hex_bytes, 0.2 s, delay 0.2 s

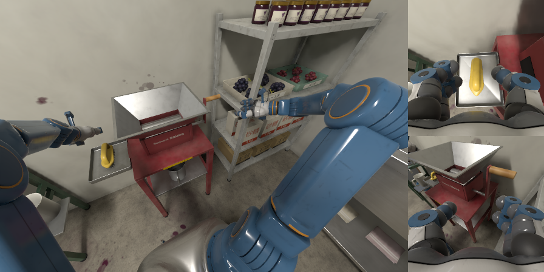R 181 373 533, -84 34 42, 47 11 87, 59, tips 0 -42 116, 15 40 118, -15 40 118. L -527 438 429, -33 69 64, 89 0 45, 48, tips 0 36 116, 15 -35 117, -15 -35 117. Camera 1360, 0 72 69, 100 0 0

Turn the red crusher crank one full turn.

81F7FE81D757738984A138007FF8088008078098008078098078017EC800800800935800800800800800800800800800
